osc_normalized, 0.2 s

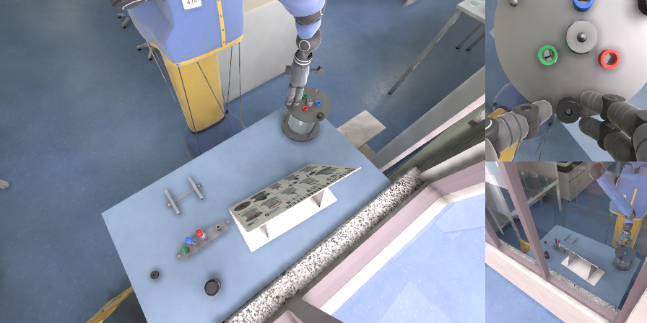R 539 158 193, -1 0 -100, 79 -62 0, 31, tips 0 -27 176, 15 25 178, -15 26 178. Base. Camera 962 -373 922, -35 24 -90, 55 83 0

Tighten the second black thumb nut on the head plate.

[-0.002, -0.007, -0.002, 0.008, 0.009, 0.613, 0.60, 0.000, 0.000, 0.000, 0.000, 0.000, 0.000, 0.000, 0.000, 0.000, 0.000, 0.000, 0.000]
